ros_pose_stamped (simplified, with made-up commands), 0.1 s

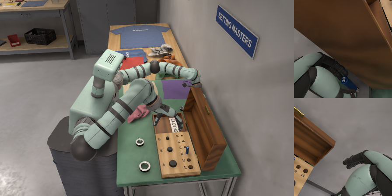R 496 -273 1198, 0 0 -100, 100 0 0, 81, tips 13 -10 103, 18 89 104, 3 90 105. L 653 219 917, -13 -16 -98, -78 62 0, 29, tips 13 -18 104, 18 -60 105, 3 -60 105. Base. Camera 539 -955 1847, -14 79 -60, 99 16 -2
right_pose: {position: {x: 0.4961, y: -0.2726, z: 1.1981}, orientation: {x: -0.707, y: -0.707, z: 0.000, w: 0.001}}
right_gripper: {position: 0.0806}
right_thumb: {thumb_x: 0.0126, thumb_y: -0.0103, thumb_z: 0.1033}
right_index: {index_x: 0.0178, index_y: 0.0890, index_z: 0.1043}
right_middle: {middle_x: 0.0034, middle_y: 0.0896, middle_z: 0.1053}
left_pose: {position: {x: 0.6529, y: 0.2186, z: 0.9174}, orientation: {x: 0.431, y: -0.896, z: 0.046, w: 0.096}}
left_gripper: {position: 0.0294}
left_thumb: {thumb_x: 0.0127, thumb_y: -0.0183, thumb_z: 0.1044}
left_index: {index_x: 0.0176, index_y: -0.0604, index_z: 0.1053}
left_middle: {middle_x: 0.0034, middle_y: -0.0602, middle_z: 0.1051}
base: {forward: 0.0000, left: 0.0000, turn_left: 0.000}

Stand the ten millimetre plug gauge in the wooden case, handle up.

right_pose: {position: {x: 0.4962, y: -0.2726, z: 1.1981}, orientation: {x: -0.707, y: -0.707, z: 0.000, w: 0.001}}
left_pose: {position: {x: 0.6521, y: 0.2177, z: 0.9088}, orientation: {x: 0.431, y: -0.896, z: 0.046, w: 0.097}}
left_gripper: {position: 0.0295}
left_thumb: {thumb_x: 0.0126, thumb_y: -0.0184, thumb_z: 0.1044}
left_middle: {middle_x: 0.0034, middle_y: -0.0597, middle_z: 0.1051}
